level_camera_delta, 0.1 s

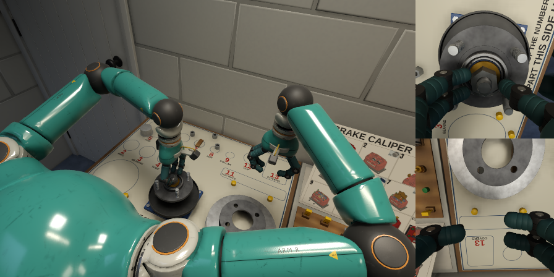R 199 499 416, 0 100 -1, -91 0 41, 37, tips 0 -28 130, 12 26 131, -12 26 131. L -82 564 445, -1 100 0, -35 0 -94, 30, tips 0 24 145, 12 -22 146, -12 -24 147. Base. Camera 710, 3 67 74, 100 -5 0

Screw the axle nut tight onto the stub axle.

R500500500500500500501t500500500i500500500m500501500 L500500500500442500501t500501501i500500500m500501500 B500500500
